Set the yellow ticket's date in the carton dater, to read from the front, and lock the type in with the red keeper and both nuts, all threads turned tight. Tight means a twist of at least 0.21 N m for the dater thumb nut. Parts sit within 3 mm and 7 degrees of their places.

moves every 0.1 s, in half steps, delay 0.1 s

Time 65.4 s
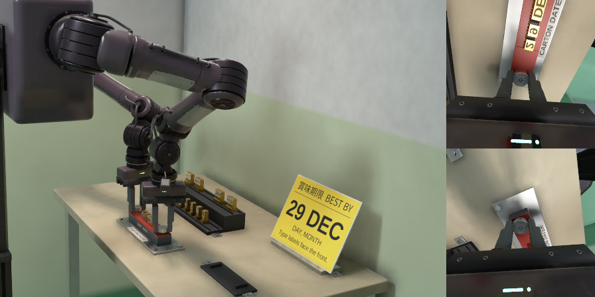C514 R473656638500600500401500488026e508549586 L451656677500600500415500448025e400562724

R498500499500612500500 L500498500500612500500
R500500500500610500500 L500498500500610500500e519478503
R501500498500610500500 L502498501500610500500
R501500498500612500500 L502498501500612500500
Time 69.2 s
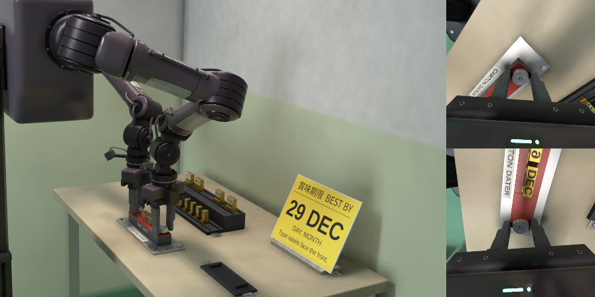C514 R473656638500600499563501578036e507554582 L451656677500600500525500597036e409549726

R499498497500390500500 L499498497500388500500
R499498497502390501500e501464523 L498498499502390501500e490518497
R499498497502390501500 L499500497502390501500
R499498497500390500500 L499498497501390498500
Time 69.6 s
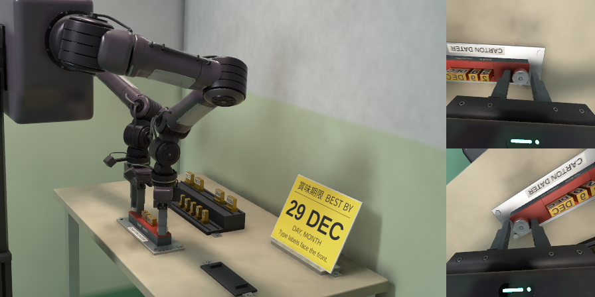C514 R473656638500600499484501599036e508546588 L450656677500600500444500583036e406554726

R499500497500390500500 L498498499501390498500
R498500499500390500500 L498500499500390500500e491516495
R498498499500390500500e498482512 L499500497500388500500
R499498497502390501500e501498498 L501498498500388500500
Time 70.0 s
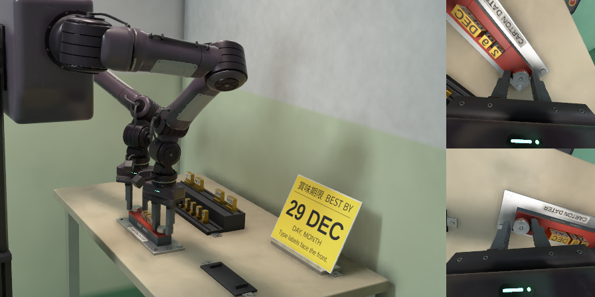C514 R473656638500600499415500553036e507539594 L450656677500600500401500513036e402558725

R499498497502390501500e501508494 L499498497500390500500
R499498497501388498500e500500500 L499498497502390501500
R499500497501390498500e500502500 L499500497502390501500
R499500497500390500500e503504495 L499500497500390500500
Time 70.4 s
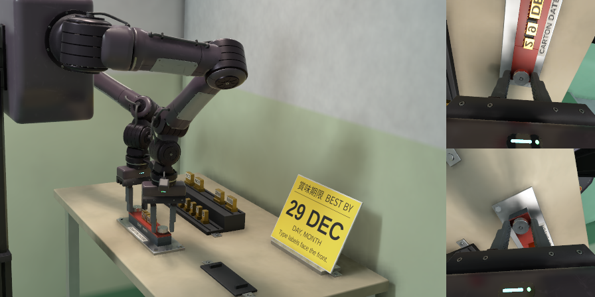C514 R473656638500600500404500472036e507539593 L451656677500600500425500434036e399562724

R499500497500390500500e500508496 L499498497500390500500
R499498497500390500500e498496504 L499498497500390500500
R499498497500388500500e498498504 L499498497501390498500
R499500497500396500464 L498500499501396498464
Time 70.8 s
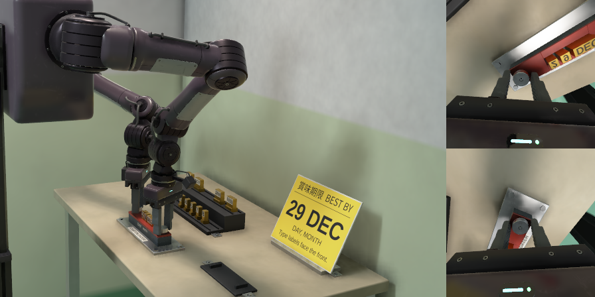C514 R473656638500600500457500410036e507539593 L451656677500600500499500400036e397566723

R499500497500436500500 L498498499500436500500
R498498499 L498498499500478500500
hold
hold
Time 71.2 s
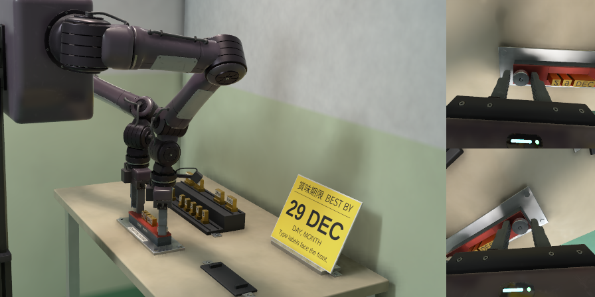C514 R473656638500600500506500400036e507537595 L451656677500600500547500412036e395568722

R500498496500500500500
R500498496500508500500 L499500497500508500500
R500498496500546500500 L499500497502548501500
R500498496500588500500 L499500497502590501500
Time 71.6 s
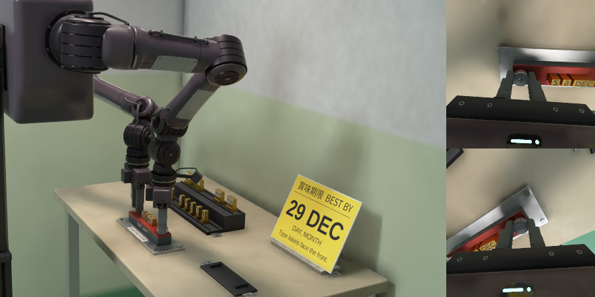C514 R472656639500600500503500400025e507537595 L451656677500600500545500411025e395568722

R500498496500608500500 L498500499500608500500
R500498496500612500500 L498500499500610500500e516480508
R500498496500610500500 L498500499502610501500
R500498496500610500500 L498500499502612501500
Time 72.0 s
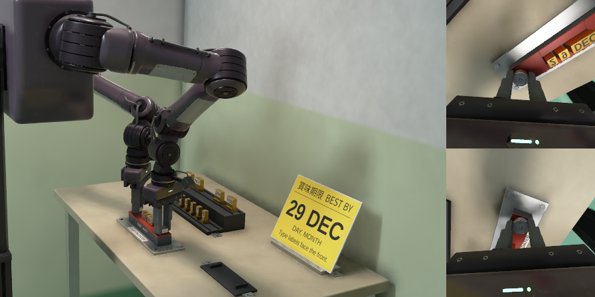C514 R472656639500600500434500424025e508545589 L451656677500600500472500404025e398565723

R500498496500612500500 L497500501502612501500
R500498496500612500500 L499500502502612501500
R500498496500612500500 L499500502502610501500e518478505
R500498496502610501500 L499500502502610501500
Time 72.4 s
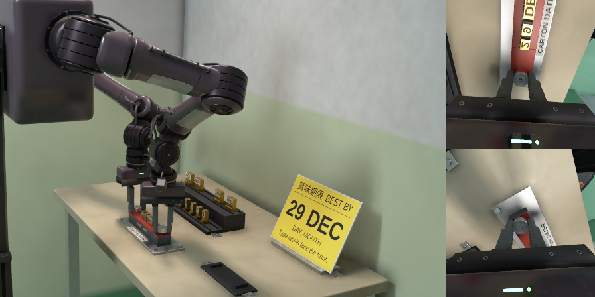C514 R473656639500600500400500499025e507553584 L451656677500600500410500457025e400562725

R500498496502610501500 L499500502502612501500
R500498496500612500500 L501500503500612500500
R499498497500612500500 L502500501500610500500e521478502
R499498497500610500500 L502500501502610501500
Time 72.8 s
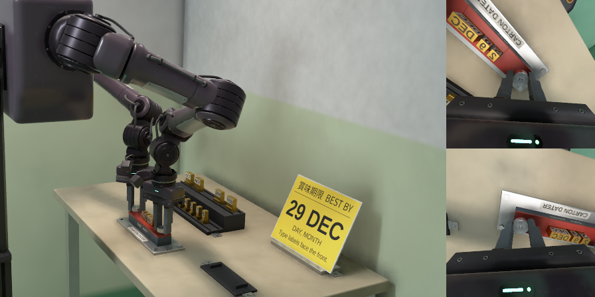C514 R473656639500600500433500574025e506560579 L450656677500600500408500539025e403557725

R499498497500610500500e493520487 L502500501501612498500
R499498497502612501500e499504497 L502500501501612498500
R499498497502612501500e499502497 L503500499501610498500
R499498497502610501500e501500498 L503500499500610500500
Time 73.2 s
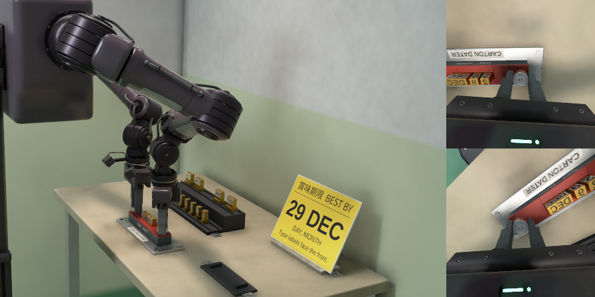C514 R473656638501600500511500599025e504564577 L450656677500600500469500595025e407552726

R499498497502610501500e502496501 L504500497500612500500
R499498497502610501500e501498498 L504500497500612500500
R499498497502610501500e499500497 L504500497500612500500
R499498497502612501500e500502496 L504500497500612500500
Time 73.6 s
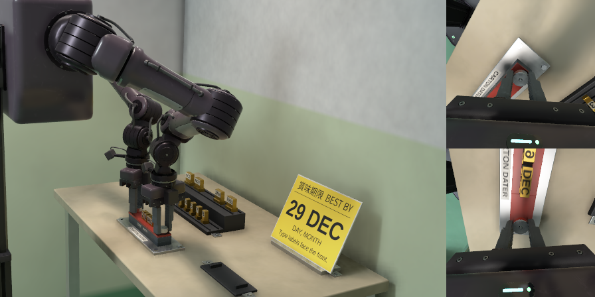C514 R473656638500600499582500558025e504564577 L450656677499600500550500587025e411547726

R499498497502612501500e501500498 L502500496500610500500
R499498497502610501500e501500498 L503500495500610500500
R499498497502610501500 L503500495500612500500
R499498497502602501500 L501500494500604500500e530468491
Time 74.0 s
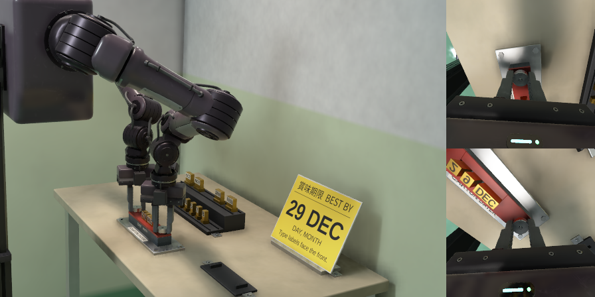C514 R472657638500600499597500477025e504564577 L450656677500600501598500520025e416542725

R501498498502564501500 L500500496500564500500
L500500496499522502500
R501498498501504498500
hold
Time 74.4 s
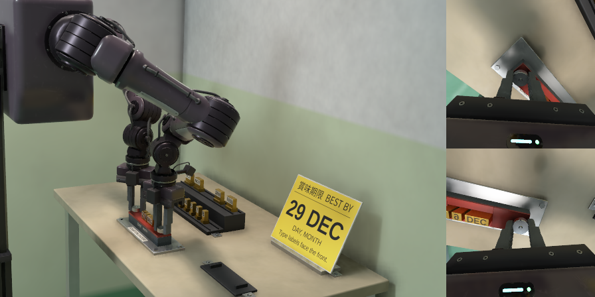C514 R472657638500600499575500434025e503567575 L451656677500600501596500471025e419537724

hold
R501498498500500500511 L500500496500500500511
hold
hold
hold
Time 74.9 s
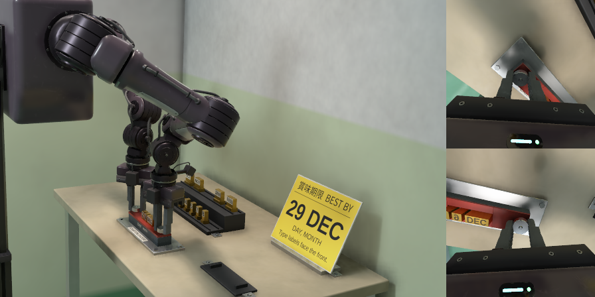C514 R472657638500600499574500433026e503567575 L451656677500600501596500470025e420537723

hold
L499498497
R497500496501492498500 L498498499500492500500
R496500498501452498500e513470514 L498498499500452500500
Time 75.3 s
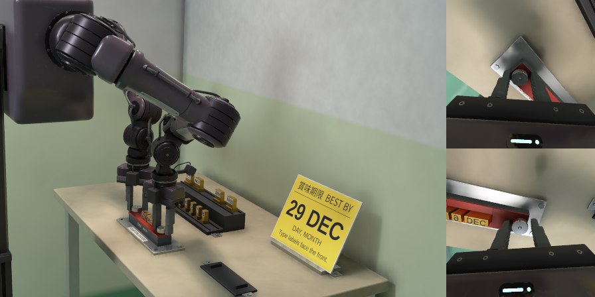C514 R473656638500600499575500434036e503567575 L451656677500600501596500471036e420538723

R498498499500410500500e520452526 L498498499500410500500
R498498499500392500500 L498500499500394500500
R496498498500390500500 L498500499500390500500
R498498499500390500500e510466521 L498498499501390498500
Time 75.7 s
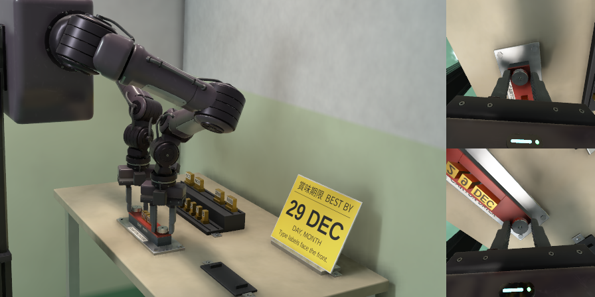C514 R472657638500600500600500494036e506560578 L451657677500600500593500536036e416542725

R499498497500390500500 L497498496501390498500
R499498497500390500500 L499498497500390500500
R499500497500390500500 L498500499500388500500
R499500497500390500500 L498500499502388501500
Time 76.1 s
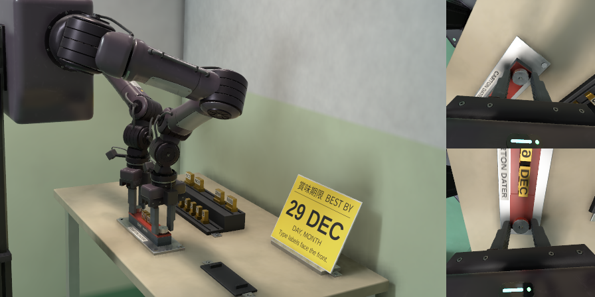C514 R473656638500600500571500571036e507554582 L451656677500600500535500594036e410548726

R499498497500390500500 L499498497500390500500
R498498499500388500500 L501498498501390498500e488518498
R498498499500388500500 L499500497500390500500
R499498497501390498500 L499500497500390500500
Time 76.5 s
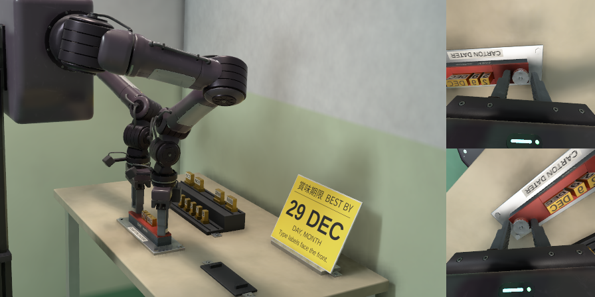C514 R473657638500600499494501600036e508547587 L451656677500600500453500588036e406553726

R499500497500390500500 L498498499502390501500
R499500497500390500500 L499498497502390501500
R499498497500390500500e498482512 L499500497501390498500e491516495
R499498497500390500500e501492503 L498500499501390498500
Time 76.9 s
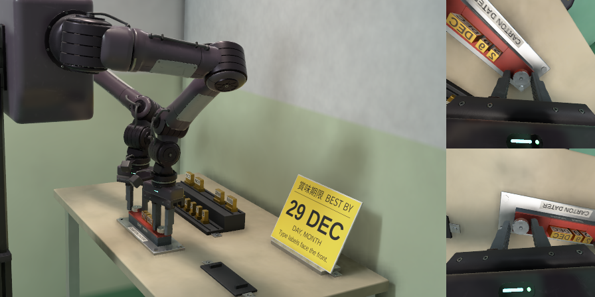C514 R473657638500600499421501562036e507540593 L451657677500600500403500523036e403558725

R499498497500390500500e500500500 L499498497500390500500
R499498497500390500500e503502495 L499498497500390500500
R499500497500390500500e501500498 L499498497500390500500
R499500497500390500500e499500502 L499498497500390500500
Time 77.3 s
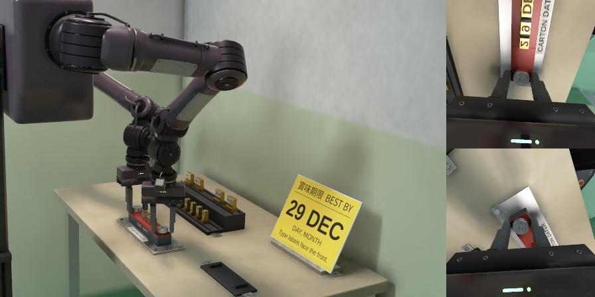C514 R473656638500600499402500482036e507540593 L450657677500600500418500443036e400561725

R498498499500390500500e501502498 L498498499500388500500
R499498497500388500500e501500498 L498500499500388500500
R499500497500388500500e500492504 L499500497500390500500
R499500497500390500500 L499500497502390501500
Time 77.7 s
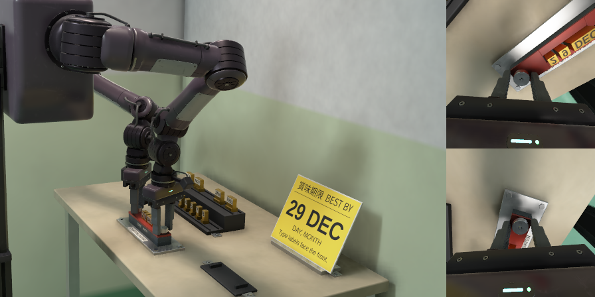C514 R473656638500600500448500414036e507539593 L451656677500600500489500401036e397565723

R499498497500398500493 L499498497500398500493
R498498499500436500500 L499498497500436500500
R498500499500478500493 L498498499500478500493
R499498497500498500493 L501498498500498500493
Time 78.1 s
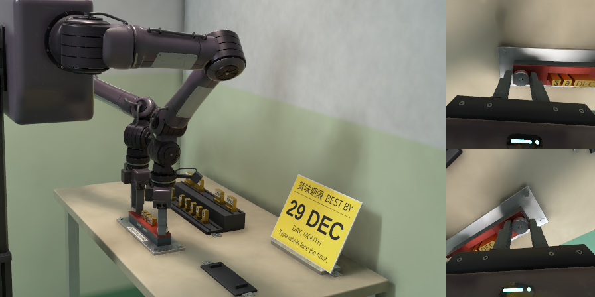C514 R472657638500600500506500400029e506535597 L451657677500600500547500412029e395569722

R502498496 L499498497500500500493
R500498496500500500493 L499500497501500498493
hold
R500498496500502500493 L498500499502500501493
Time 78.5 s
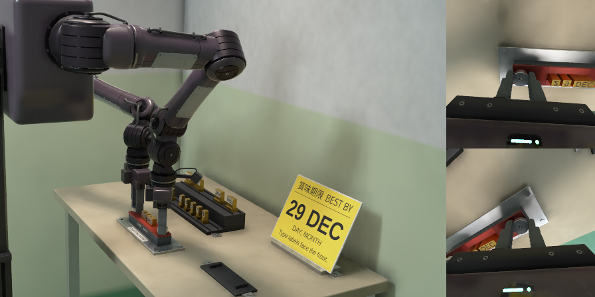C514 R472657639500600500506500400025e506535597 L451656677500600500547500412025e395569722

R500498496500510500500 L498500499502508501500
R500498496500550500500 L499500497500550500500
R500498496500592500500 L499500497502594501500e515482506
R500498496500612500500 L498500499502612501500
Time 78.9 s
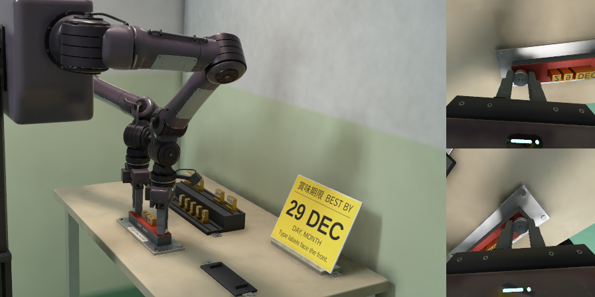C514 R472657639500600500480500402025e506536596 L451656677500600500523500403025e395568722

R500498496500616500500 L498500499502614501500
R500498496500616500500 L498500499502616501500
R500498496500616500500 L498500499502616501500e519480507
R500498496500616500500 L500500500502614501500
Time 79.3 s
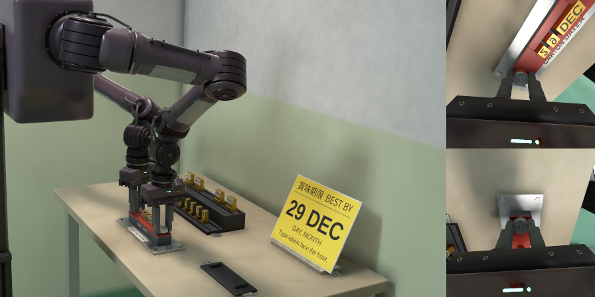C514 R472657639500600500412500452025e508545589 L451656677500600500440500420025e398564723

R500498496500616500500 L500500500502614501500
R500498496500616500500 L500500500500616500500
R498498495500618500500 L500500500500616500500
R498498495500618500500 L500500500500614500500e521476504
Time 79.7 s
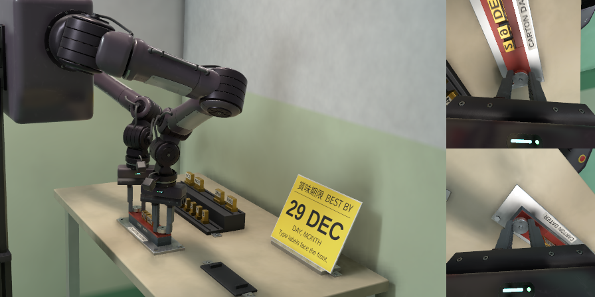C514 R473657639500600500407500537025e507553583 L450656677500600500400500495025e401560725

R498498495500616500500 L502500501500614500500
R498498495500616500500 L502500501500616500500
R497498496500616500500 L502500501501616498500
R497498496500616500500e492526485 L502500501501616498500
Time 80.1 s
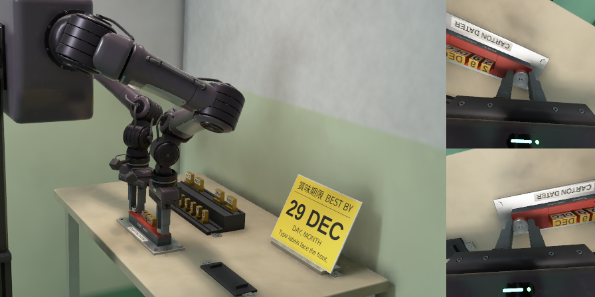C514 R473657639500600500469500595025e506560579 L450657677499600500433500574025e404555726

R497498496500616500500e497512494 L503500499501614498500e524474501
R497498496500616500500e498506495 L503500499501614498500
R497498496502616501500e499502497 L503498499501616498500
R499498497502618501500e499502497 L504498497500618500500
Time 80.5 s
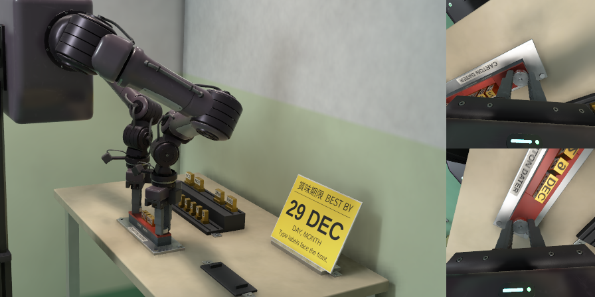C514 R473657638500600500553500585025e504564576 L450657677500600500512500599025e409550726

R499498497500618500500e501498503 L501498498500618500500
R498498499500618500500e499500502 L498498499500618500500
R497498501500610500500e501496503 L498498499500610500500
R498498499500570500493 L501498498500568500500
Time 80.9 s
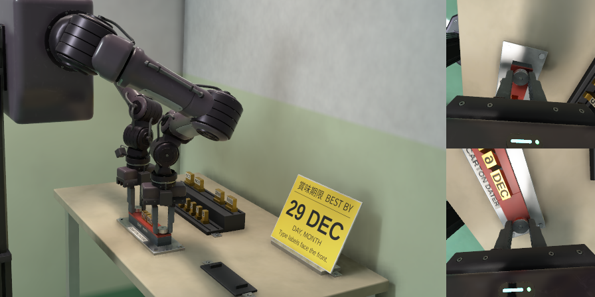C514 R473657638500600500599500514027e504564576 L450657677500600500584500554027e413545725

L501498498500526500500
R501498498500504500500
R501498498500502500493
R501498498500502500493
hold
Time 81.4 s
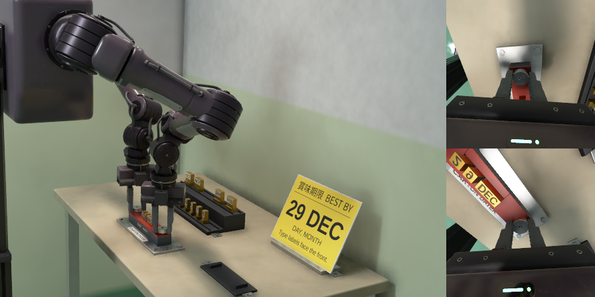C514 R472657638500600499600500494025e504564577 L450657677500600500593500536027e415543725

hold
R500498500502540501500e499504497
R500498500502572501500e502496501
R499498497501554498500
hold
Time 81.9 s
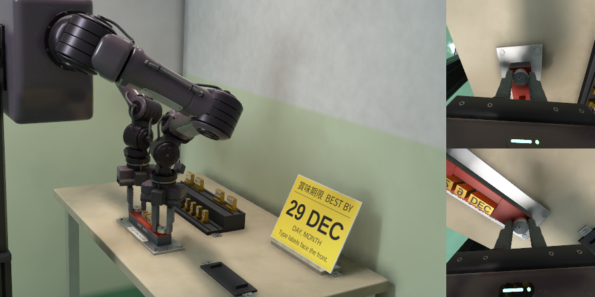C514 R472657638500600500593500464027e504564576 L450657677499600500593500536027e415543725

R499500497500506500500
hold
R501500498500502500513 L500498500501500498513
hold
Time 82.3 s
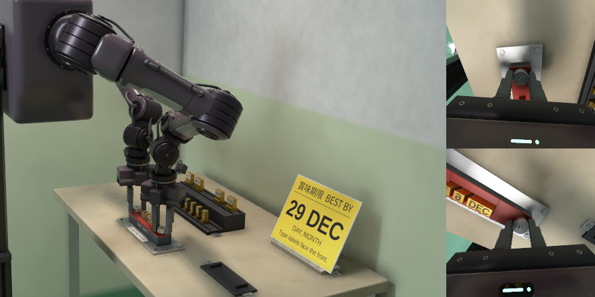C514 R472657638500600500592500460027e504564576 L450657677500600500593500536027e415543725

hold
hold
hold
R496498498
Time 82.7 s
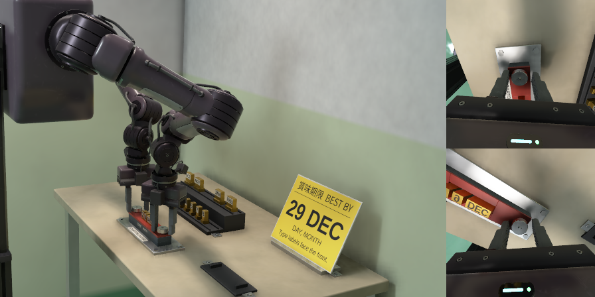C514 R473657638500600500592500460040e504564576 L451657677500600500593500536040e415543725

R497492496e504490505 L496494498
R502470496e516466508 L499474506
R510446494e525440508 L502450517
R529436483e531426493 L502438535
